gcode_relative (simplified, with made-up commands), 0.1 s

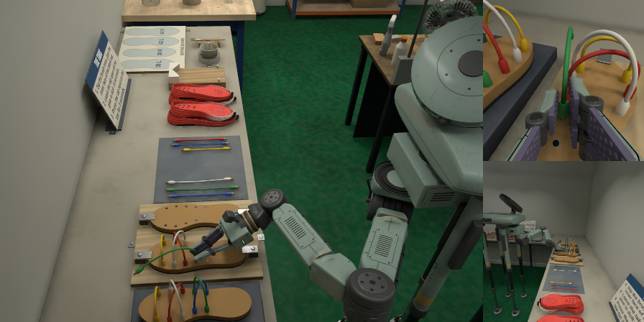R 753 45 71, 87 27 -41, 31 -95 2, 10. Base. Camera 736 752 1027, -9 -74 -66, -99 10 3

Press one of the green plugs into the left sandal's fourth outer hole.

G91 G1 X0.0 Y0.0 Z0.0 A0.0 B0.0 C0.0 S0.0
